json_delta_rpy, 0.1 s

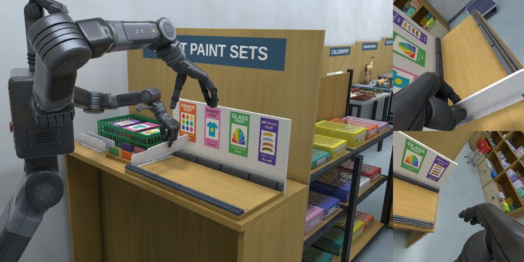R 384 -327 404, 0 0 -100, 100 0 0, 96, tips 15 -12 123, 21 106 124, 4 106 125, -13 107 122, -28 104 102. L 486 151 132, 3 9 -100, -57 82 5, 0, tips 15 -40 124, 17 -53 125, 6 -45 63, -10 -43 56, -22 -42 51. Base. Camera -48 -1308 613, 40 88 -26, 91 -41 2

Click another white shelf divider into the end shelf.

{"left": {"position": {"x": 7.3, "y": -7.4, "z": -7.8}}}
